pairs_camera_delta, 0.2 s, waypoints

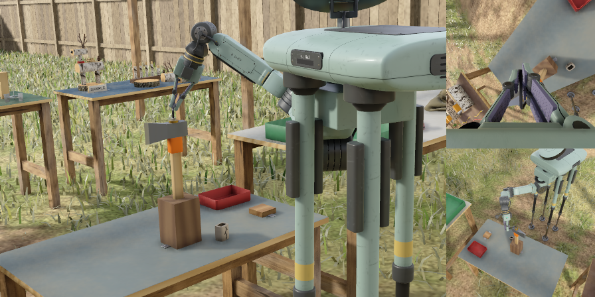R -154 -145 2055, -39 87 31, 92 39 7, 6. Base. Camera 784, -4 -97 -24

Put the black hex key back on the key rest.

position x=+9 y=-1 z=-4 rotation rx=-1.4 ry=+5.1 rz=+0.8 grip=-6 | base forward=+0 left=+0 turn_left=+0.0
